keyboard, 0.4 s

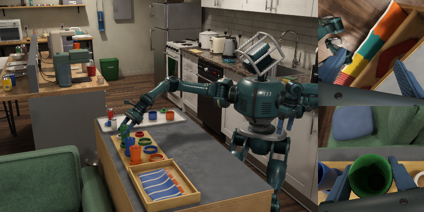R -208 711 1680, -62 70 -35, -50 -1 86, 57. L 582 648 1504, -12 99 0, -75 -9 -65, 80. Base. Camera 811, -1 32 95, 100 2 0

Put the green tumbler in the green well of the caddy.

R> f3 s4 x6
